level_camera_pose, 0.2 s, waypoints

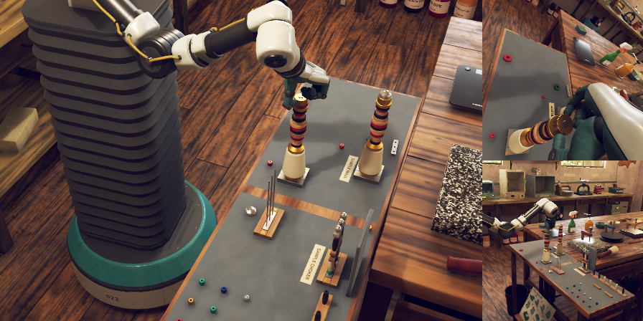R 143 805 1070, 0 100 -1, 77 1 64, 16, tips 17 25 107, 17 68 108, 7 43 74, -10 40 66, -21 39 59. Base. Camera 1895, 1 67 74, 100 -1 0
R536701518500600499577501564016t500500500i500500500m500500500r500500500l500500500 B500500500

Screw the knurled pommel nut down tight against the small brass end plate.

R536701518500600500564500576013i500498500
